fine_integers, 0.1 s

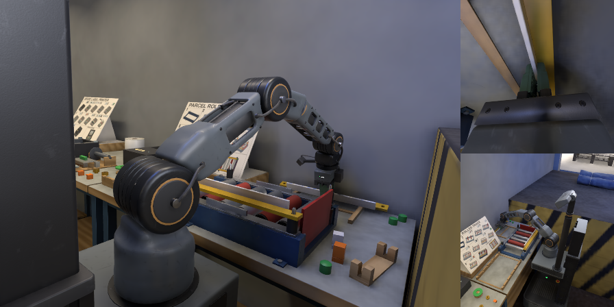R 690 -105 34, 31 0 -95, 95 0 31, 6. Base. Camera -223 -362 299, 79 59 -17, 60 -80 6
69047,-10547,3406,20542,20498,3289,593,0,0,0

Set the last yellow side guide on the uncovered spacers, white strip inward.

69037,-10559,3362,20545,20498,3289,0,0,3,2
